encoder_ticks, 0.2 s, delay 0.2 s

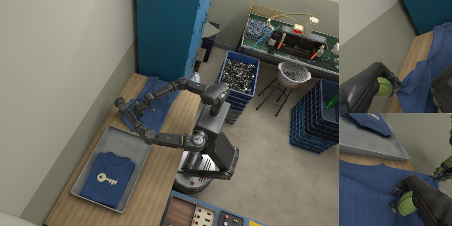R joints 74 12 -85 70 70 -49 8, 570 63 824, 0 1 -100, 62 78 1, 23, tips 15 28 124, 21 66 125, 4 65 125, -13 66 122, -27 68 109. L joints 84 20 -84 49 96 -44 -17, 708 87 920, 13 -12 -98, -75 64 -18, 0, tips 14 -40 125, 22 -51 126, 3 -50 126, -13 -47 122, -28 -49 109. Torso joints 372. Base. Camera 50 928 2490, 16 -52 -84, -90 -42 9
2889,2189,1081,2850,2841,1492,2143,23,15,28,124,21,66,125,4,65,125,-13,66,122,-27,68,109,3004,2276,1098,2604,3136,1552,1850,0,14,-40,125,22,-51,126,3,-50,126,-13,-47,122,-28,-49,109,372,0,0,2048

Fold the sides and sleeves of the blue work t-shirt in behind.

2898,2199,1086,2869,2843,1480,2150,23,15,27,124,21,66,125,4,66,125,-13,66,122,-27,68,109,3004,2277,1098,2604,3136,1552,1850,0,20,-76,106,18,-30,116,5,-39,120,-13,-48,122,-28,-49,109,372,0,0,2048
